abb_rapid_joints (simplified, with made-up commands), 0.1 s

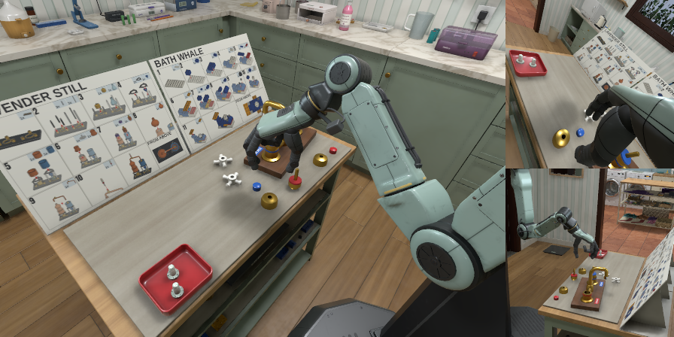R joints 77 1 122 27 -97 -41, 279 -381 127, -1 -1 -100, 90 -44 0, 65, tips 19 14 148, 31 98 150, 9 99 150, -13 48 79. Torso joints 631. Base. Camera 466 115 561, -20 -73 -65, -97 23 4
MoveAbsJ [76.6,1.4,122.4,27.5,-97.0,-40.5], v10, fine, tool0;
g_MoveTo 65.4;
Set_thumb [19.1,14.2,148.3];
Set_index [30.8,98.4,150.0];
Set_middle [8.6,98.8,150.0];
Set_ring [-13.4,48.4,79.5];
Set_torso [630.9];
Set_base [0.0,0.0,0.0];

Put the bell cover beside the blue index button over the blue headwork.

MoveAbsJ [75.7,-1.7,119.8,29.2,-93.8,-45.6], v300, fine, tool0;
Set_thumb [19.1,13.9,148.3];
Set_index [30.6,98.2,149.5];
Set_middle [8.6,99.0,150.1];
Set_ring [-13.4,48.3,79.6];
